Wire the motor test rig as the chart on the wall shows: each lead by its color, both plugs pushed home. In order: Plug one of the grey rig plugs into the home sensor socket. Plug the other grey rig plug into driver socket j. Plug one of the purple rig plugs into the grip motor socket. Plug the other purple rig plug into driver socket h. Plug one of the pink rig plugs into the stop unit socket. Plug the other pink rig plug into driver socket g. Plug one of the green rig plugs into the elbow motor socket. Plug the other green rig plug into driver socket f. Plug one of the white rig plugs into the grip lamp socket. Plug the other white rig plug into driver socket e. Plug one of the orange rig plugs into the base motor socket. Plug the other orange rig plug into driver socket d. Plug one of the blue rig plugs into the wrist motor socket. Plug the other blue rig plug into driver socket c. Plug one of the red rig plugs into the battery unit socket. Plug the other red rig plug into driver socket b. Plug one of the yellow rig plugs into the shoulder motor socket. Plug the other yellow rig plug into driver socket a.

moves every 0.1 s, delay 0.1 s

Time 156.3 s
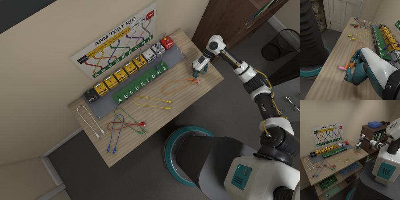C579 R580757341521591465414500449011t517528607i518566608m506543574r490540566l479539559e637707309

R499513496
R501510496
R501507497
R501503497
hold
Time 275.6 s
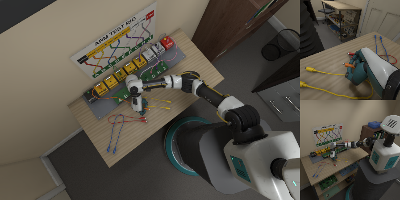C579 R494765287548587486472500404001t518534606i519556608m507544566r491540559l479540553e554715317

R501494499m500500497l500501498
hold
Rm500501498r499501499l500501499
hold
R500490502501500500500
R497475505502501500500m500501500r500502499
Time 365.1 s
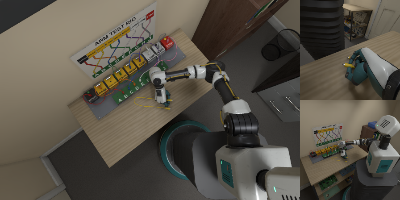C579 R531766301552585489480500402001t518534606i519556608m507544566r490540559l479540553e584704328

Rl500501498
Rm500501498r500501498
hold
hold
Rt500504498r500502499l500501500
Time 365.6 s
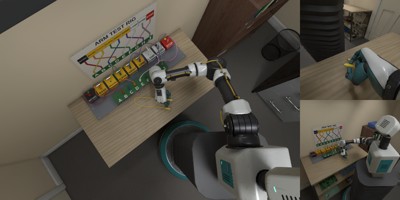C579 R531764301552584489480500402002t518534606i518556608m507545563r490542556l478541551e584702329

hold
R496492501501500500500
R487481504502501502500
R474470508505505506500
R460465513511510512500
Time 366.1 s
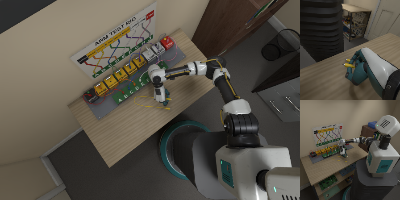C579 R526758303549587491477502403002t517534606i519556608m507545563r490543556l478542551e582698331

R451466516515513517500
R446469519516514520500i501494497
R444473520516514521500t500506497i502493496
R444476522515514521500t500507496i502491495
R443478523516514522500t500508496
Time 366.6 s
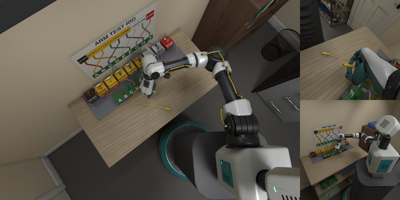C579 R498744313519598507452516414002t517534606i519556608m507545563r490543556l478542551e577687335

R443480523516514523500t500509495i501490494
R444481523516513524500t501510495i502489494
R445483522516512524500
R447485521517511524500
R449488518517510524500t502510494i496492495
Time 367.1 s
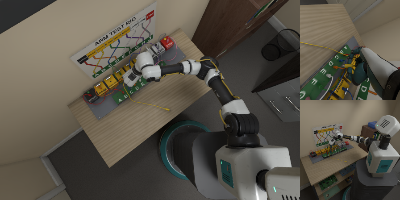C579 R468735327484593533429513431000t515534607i526554607m507545563r490543556l478542551e569704326

R451489516517509525500
R454492513517508525500
R457495508518507526500
R461500502519506526500t503510494i501490494
R468505497518504523500
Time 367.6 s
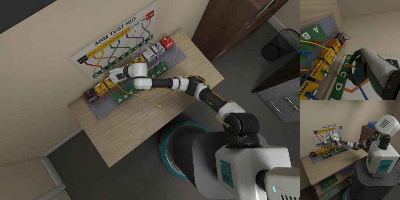C579 R444731334456566561418497443001t516534606i521556608m507545563r490543556l478542551e559722308

R476510495514502517500
R485511495509501510500
R492509497505500505500
R497505499t503509495i495493496
Rt503505497i494495498
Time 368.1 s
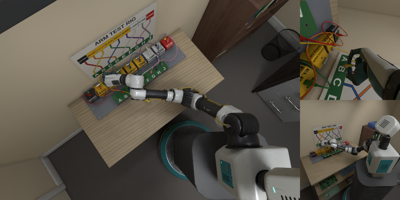C579 R436735334447549570418491444000t516534606i524555607m507545563r490543556l478542551e556728297

Rt503504497i495496498
R501498498
hold
Rt500504498
hold
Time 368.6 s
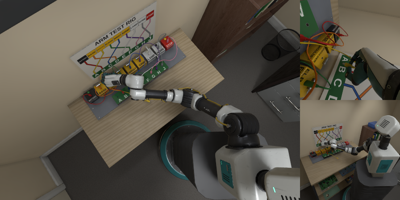C579 R436735333447548570418491444002t519534606i518556608m507545563r490543556l478542551e556729297

hold
hold
R502497499
hold
hold
hold
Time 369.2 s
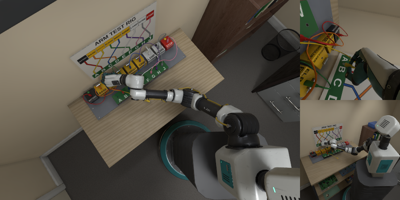C579 R436735333447549570418491444002t518534606i518556608m507545563r490543556l478542551e556729297

R498521499504498499500
R496541499508496497500
R497545498507497497500i501494496
R499528498t499504497
R502518499t499504498i501494497
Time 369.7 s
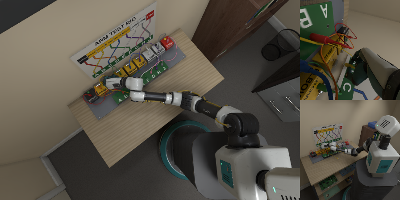C579 R434749333446545572419498441002t518534606i519556608m507545563r490543556l478542551e555731292

R502511499
R501507499
R501505499
R501504499
R501503499
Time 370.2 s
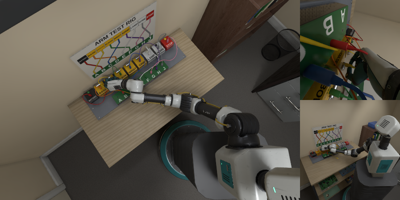C579 R434755333446545572419498441002t517534606i518556608m507545563r490543556l478542551e555732290

R501502499
Rt500505497i501493496
Rt501506497i502492496
Rt501507496i502491495
Rt501508496i502490494
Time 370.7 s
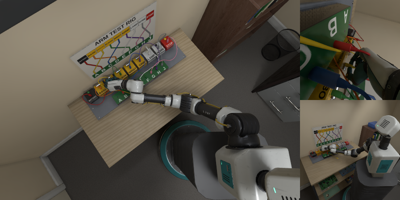C579 R434755333446544572419498441002t517534606i519556608m507545563r490543556l478542551e555732290

Rt501509496i502489494
Rt501509495
hold
hold
Rt502511495
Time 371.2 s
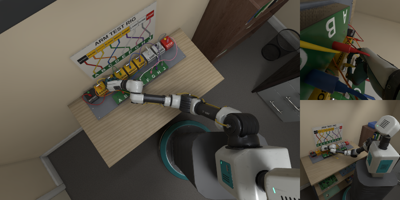C579 R433755333446545571419497441001t516535606i528556609m507545563r490543556l478542551e554732290

Ri493488493
R505501500499500501500t503517490i494483488
R506502500498500502500t504519488i495481486
R505503500498500503500t505520488i498479485
R504504500498500503500i502478484
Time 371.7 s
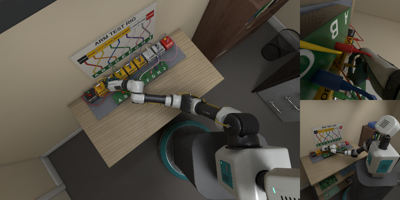C579 R435756333445545571419494441000t515536606i520557609m507545563r490543556l478542551e556732290

R503506500498500503500i504478484
R502508500498500502500
R502509500
hold
R502505500
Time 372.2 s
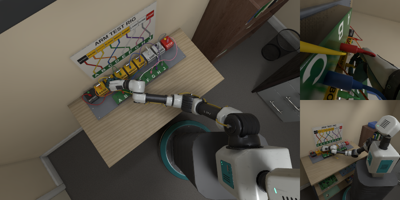C579 R435758333443544569420489441000t514536605i519556609m507545563r490543556l478542551e556733290

R501501499501500498500
R501500499502500498500
R501499499
hold
hold
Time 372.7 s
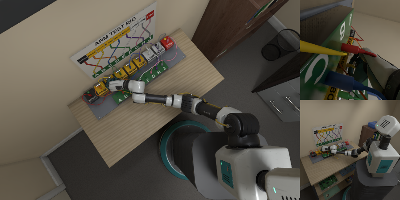C579 R435758333444544570420491441000t514536606i519556609m507545563r490543556l478542551e556733290

R502499499t504514493i503485491
R503498499t501503498i501496498
R507496495t500498500i500501500
R510492490t500496501i500503499
R514486483t500493500i499507499m500500501r500499501l500500501
R516480480500500500500t502494500i499509498m500499505r500498504l501498503
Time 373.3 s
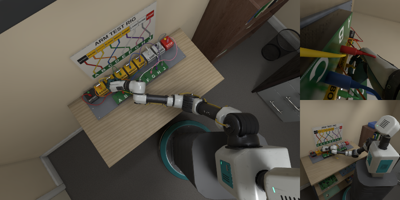C579 R437757331444544570420492441004t514533606i519559609m507545563r490543556l478542551e561734290

R516470480t502497500i499506499m500498507r500499503l501497504
R512464484t502500500m500499507r500498506l500499504
R507473490t502500500m500500506r500499504l500499503
R503488496i500499500r500500504
Rm499500503r500500502l501500502
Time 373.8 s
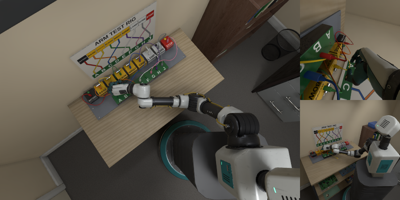C579 R443744323444545570420491441011t517528606i517566608m507543572r490541562l478539556e566735292

Rr500500502
Rm500500501r500500502l500500502
R499504501r500500502
R495516505501501498500
R494519506501502498500l501500501
